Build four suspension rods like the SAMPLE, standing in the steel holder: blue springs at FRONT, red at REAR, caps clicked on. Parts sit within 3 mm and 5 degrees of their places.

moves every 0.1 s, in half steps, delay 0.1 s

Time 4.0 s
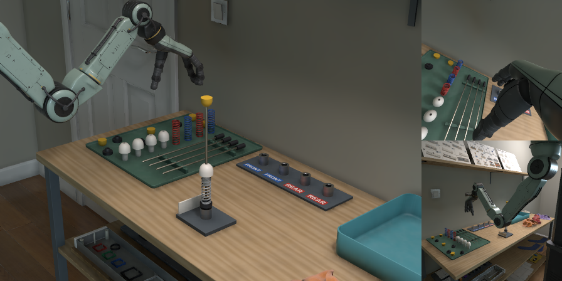C524 R473666745500600500589500545115t519487648i527625649m505626650r484626645e394662687

hold
Rm500498500
Ri497500500m500477498r500488501
Ri495500500m501448482r500451492
Ri493500499m502437455r502431465
Rm502456451r503443438
Rm502482466r504475447
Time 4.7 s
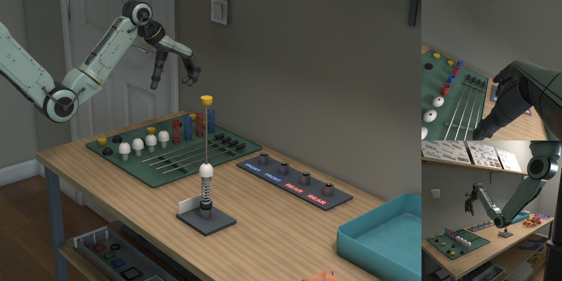C524 R473666745500600500589500545091t519487648i522623649m506570628r483574634e394662687

Rm501496487r501495472
Rm500498492
Ri500501500m500500494
R502500501500502500500t500503501i500497500m500500496
R505498503502504501500t500507501i500493500
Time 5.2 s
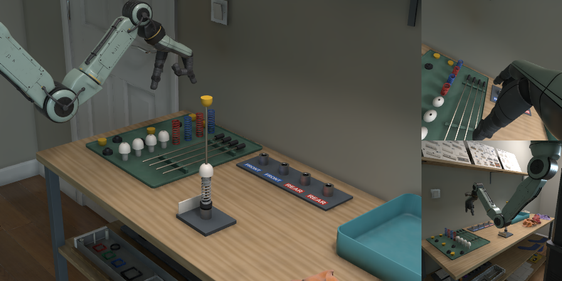C524 R473666745500600500589500545080t520487647i520621650m508552591r487548580e394662687

R512496507505510503500t500510501i500491500
R519494511508518502500t500510500i500491500
R524490514510524503500t500510500i500491500
R528490516513526505500t500510500i500490498
R531490518513528505500t500510500i500489492
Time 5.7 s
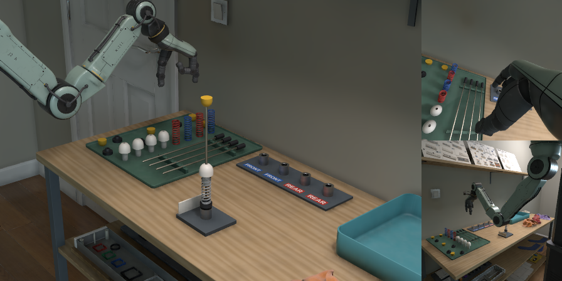C524 R477665748498600506595500533060t520501649i520607650m508553590r487548580e396660689

R531490518513530505500t500510495i501490486
R531490518513530505500t500511488i502491484
R530490517511528504500t501510484i502492489
R529490518512528502500t501507486i501491495
R529492518514530503500t501507491i501490499
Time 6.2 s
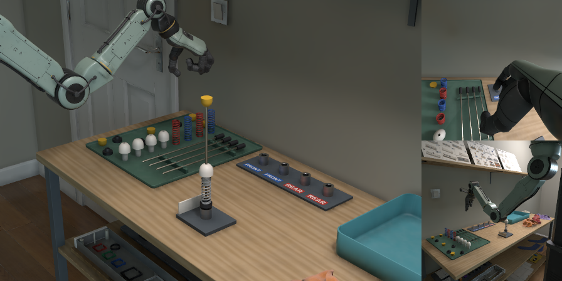C524 R486662754495598519600504505033t521519637i522589632m508553590r487548580e401654694

R528490516511528504500t501508496i501490500
R524492514510524503500t501509499i501495500
R518494513508518502500t501507500i501495500
R511496509506510501500t500506500
R505496503503506499500t500505500i500499500
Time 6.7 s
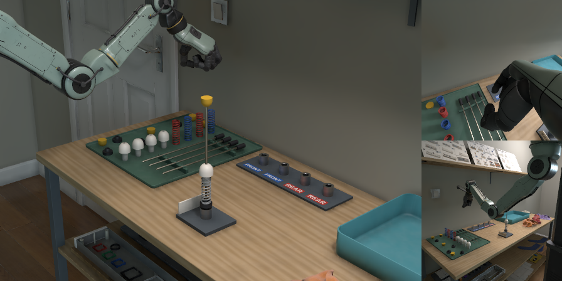C524 R492660758497595530598508483016t522530629i523578631m508553589r487548580e405648697

Rt501502498i501494498m500500499r500500498
R500500500500500500500t500498500i500499500m500500501r500500499
Rt500501500i500501500m500500501
Rt500502500i500500499m500500501
Rt500501500i500501500r500500501 B500500497
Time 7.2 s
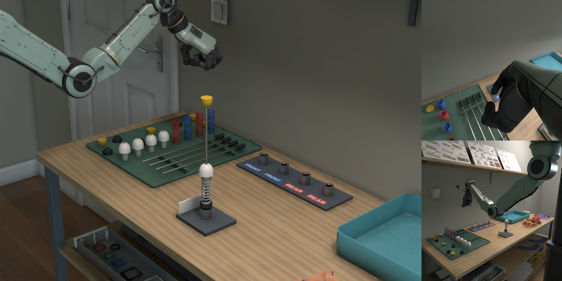C524 R494660759498595531597509479010t523534629i524574630m508552590r487548579e405648698

Rt500501500i499500500 B500500490
Ri499501501 B500500481
Rt500502500 B500500472
R502500496 B500500463
B500500456
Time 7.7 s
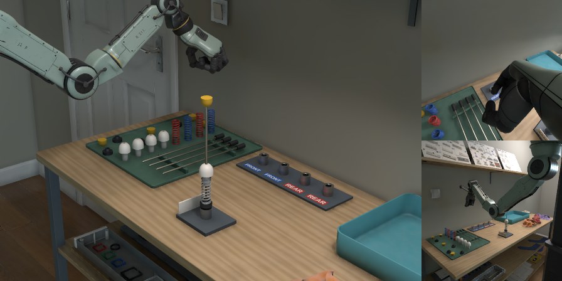C524 R499660750500595531596509474007t523537629i524575630m508552590r487548580e408648694

B500500449
R501500498 B500500444
B500500440
B500500438
B500500437
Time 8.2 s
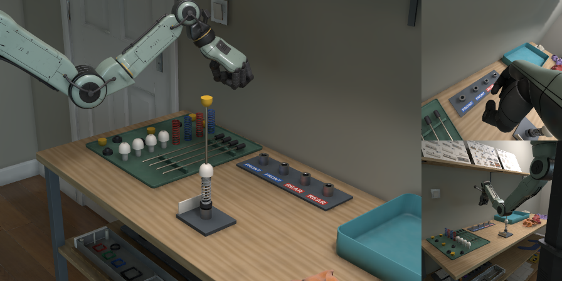C524 R518660713506595531589509456006t523538629i524575631m508552590r487548580e417648676

B500500437
B500500439
B500500442
B500500447
B500500453
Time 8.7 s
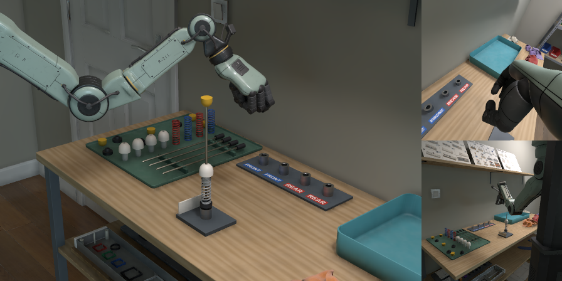C524 R529660665513595529576509436006t523538629i524575631m508552590r487548580e422648654

B500500459
B500500467
R498500502 B500500476
B500500485
R501500504
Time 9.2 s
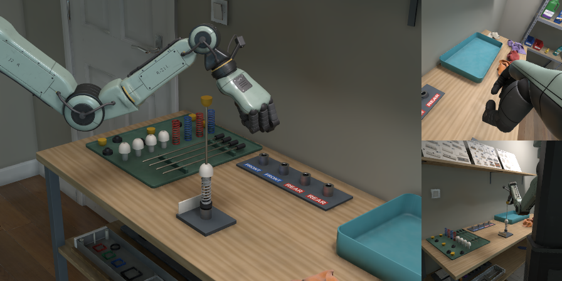C524 R530660637517595527566509426006t523538629i524575631m508552590r487548580e423648640

R501498504 B508500499
B522500501
R506504499 B535500501
B542500501
B544500500
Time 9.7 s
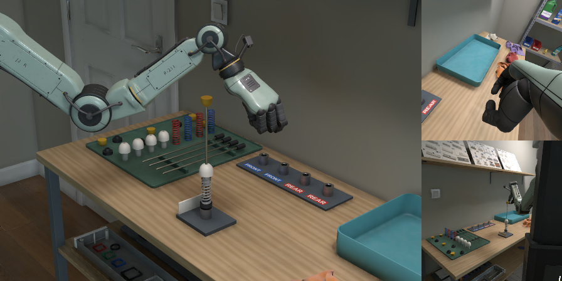C524 R538659633518595526565508425006t523538629i524575631m508552590r487548580e431648637

B540500500
B530500500
B516500501
B504500503
B499500509
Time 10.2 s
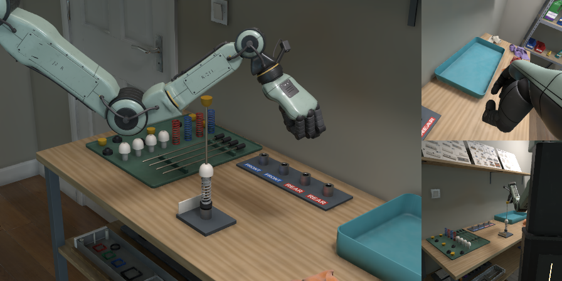C524 R557660629517595526565509425006t523538629i524575631m508552590r487548580e450648634

B499500518
B500500527
R504504504 B500500535
B500500542
B500500548
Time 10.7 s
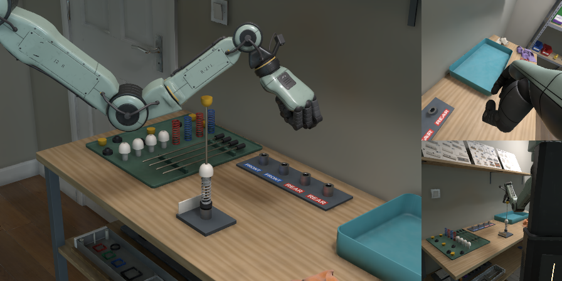C524 R557660646515595528571509430006t523538629i524575631m508552590r487548580e449648642

R496496502 B500500554
B500500558
R502500502 B500500561
B500500564
B500500565
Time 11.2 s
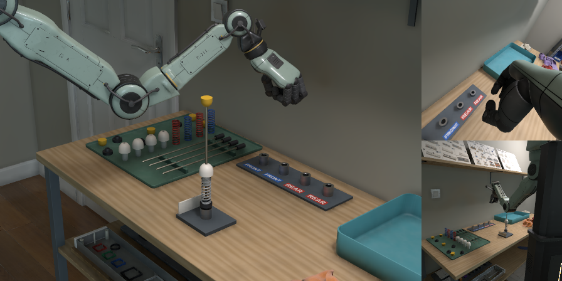C524 R550660689509595530584509447006t523538629i524575631m508552590r487548580e446648662

B500500564
B500500562
B500500559
B500500554
B500500549
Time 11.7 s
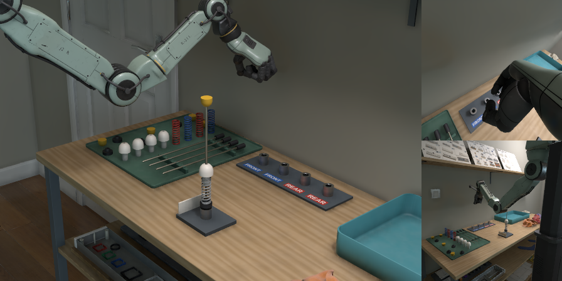C524 R532660735502595531595509469006t523538629i524575631m508552590r487548580e437648684

B500500544
R499500497 B500500537
B500500528
R502500497 B500500520
B500500512
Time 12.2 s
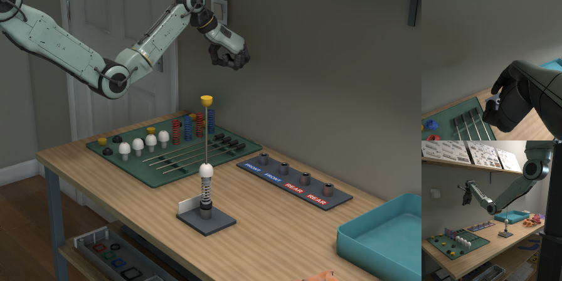C524 R514660762497595531598509484006t523538629i524575631m508552590r487548580e429648697

R504500498
hold
hold
hold
hold
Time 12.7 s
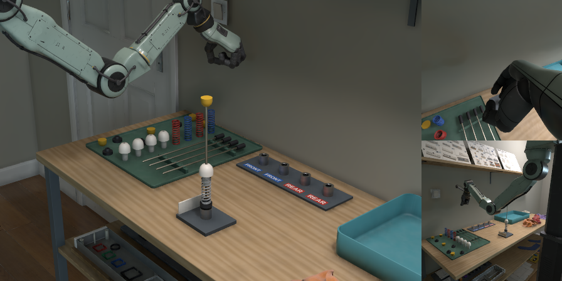C524 R512660765496595531599509486006t523538629i524575631m508552590r487548580e428648698

R498510496500504500500
R497524491499508502500
R491546485499514504500
R488564478500520507500
R485580471499526509500
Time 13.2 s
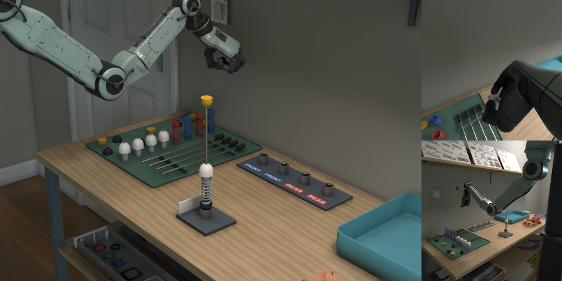C524 R511665763496595531597510480006t523538629i524575631m508552590r487548580e426650697

R483588467496528509500
R483592467496530509500
R483592467498530511500
R483592467498530511500
R484592466497530508500
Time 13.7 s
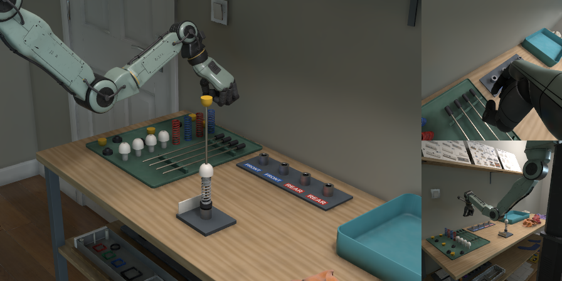C524 R507690754496595531587519454006t523538629i524575631m508552590r487548580e420658692

R484592466497528508500
R483590467498528511500
R484582470499528509500
R486570474498524506500
R490550482497516505500
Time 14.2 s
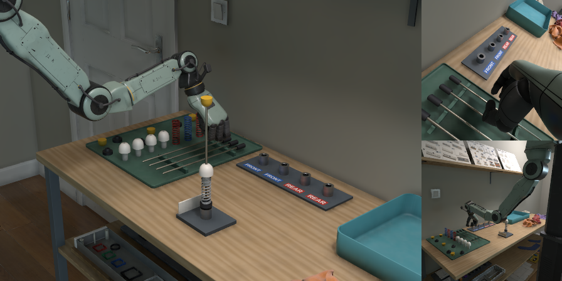C524 R502715745496595530569525432006t523538629i524575631m508552590r487548580e416661688

R495528490498510503500
R499512494
hold
hold
hold
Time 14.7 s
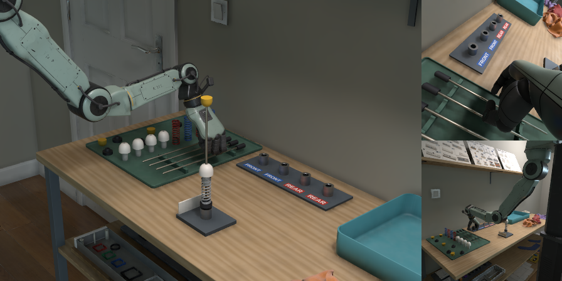C524 R501723742496595529562526426006t523538629i524575631m508552590r487548580e416662688

hold
hold
R499498502
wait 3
R500510500
R500520500
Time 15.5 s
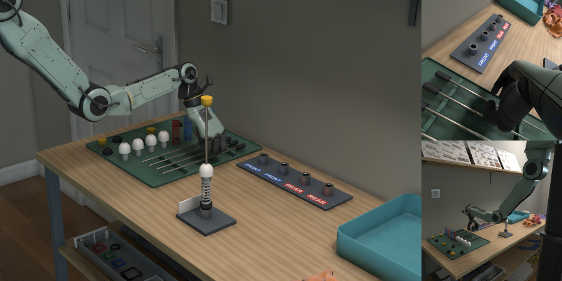C524 R501723742496595529562525426006t523538629i524575631m508552590r487548580e416662688

R500530500
R501534503
R499530502
R500522500
R500512500
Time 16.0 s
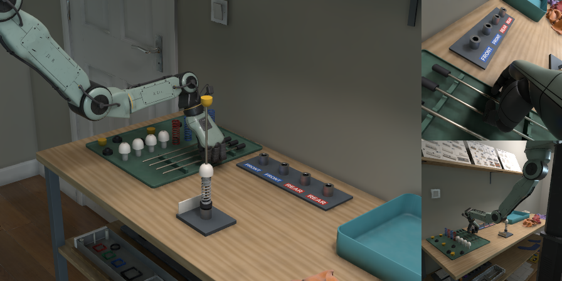C524 R501731743496596529562526426006t523538629i524575631m508552590r487548580e417661689

hold
Ri500501500
hold
Ri500499500
Rt499504500i500496501
hold
Rt500504500i501495500
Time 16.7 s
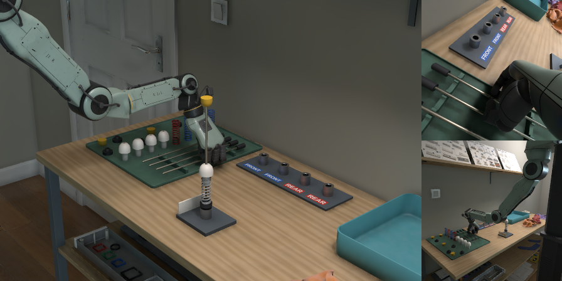C524 R501732743496596529562525426003t522540629i524572631m508552590r487548580e417661689

R500502500t500503500i500495500
Rt500503500i500495500
Rt500499500i501495500
Rt500498500i501494500
Rt500502499i500498499m500500499r500500499
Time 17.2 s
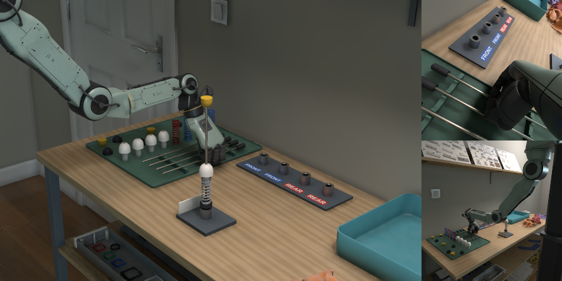C524 R501732742496596529562525426000t522543629i525566631m508552590r487548580e417661689

Rt501511496i501493495m500500497r500501497
Rt503518491i503487490m500499496r500500496
Rt503520489i504484489m500500496r500500496
R500500500m500500496r500500497
R500496500t502517491i503484490m500500496r500500497
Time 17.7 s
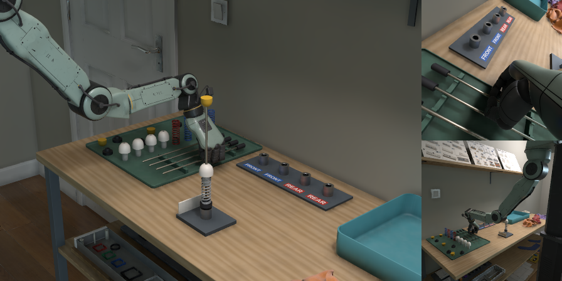C524 R501732743496595529562525426000t523547627i525563629m508552585r487548575e417661689

R501488498m500500496r500500497
R501474498i504483489m500500496r500501497
R500466500t502517489m500500496r500501497
R500472500t502514492i503486491m500500496r500501497
R502482501t501510495i502490494m500500497r500501497
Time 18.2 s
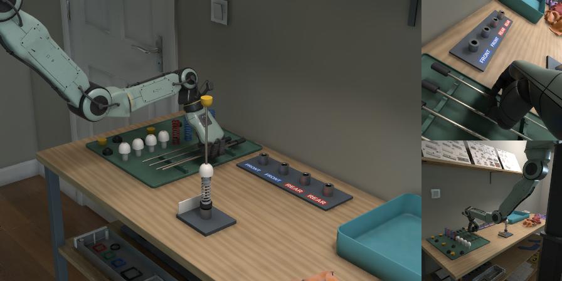C524 R501726742496595530562525426000t522547628i525563630m508552579r487549570e416662688

R502490501t501508495m500501497r500501497
Rt502511494i503489493r500501498
Rt502513493i503487492m500502499r499502499
Rt502515491i503485490m500501500
Rt503518489i504483488
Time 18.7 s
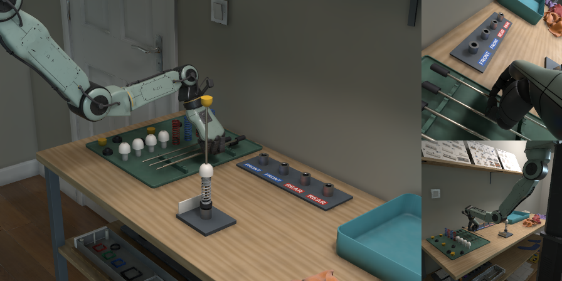C524 R501724742496595529562525426000t522547628i525563630m508554575r486552567e417661688

R507496497498498499500
R512490493494494498500
R523482486487488498500
R532474480481484497500
R540468479476480496500
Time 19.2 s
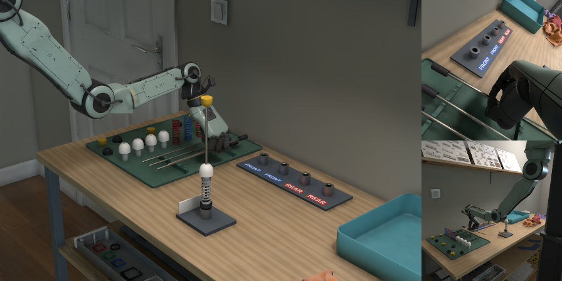C524 R505722740495597522567519429000t522547628i525563630m508554575r486552567e418660689

R544468476473478497500
R545466475472478496500
R544466474472478496500
R544466474474476495500
R544468474474476495500
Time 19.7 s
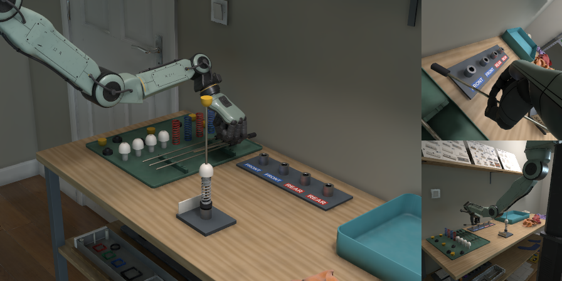C524 R517713732497600495582500442000t522547628i525563630m508554575r486552567e425653693

R544466474473478494500
R544468474473478494500
R542468475474478495500
R542468475473478497500
R544468474472476496500
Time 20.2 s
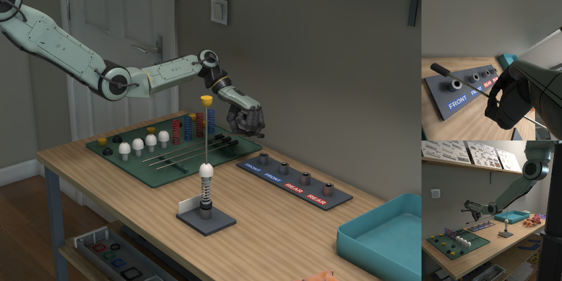C524 R530703724505595470592484464000t522547628i525563630m508554575r486552567e430649695

R542468472473476494500
R542470472474478495500
R542470472474478495500
R542470472473476494500
R542468472473476494500
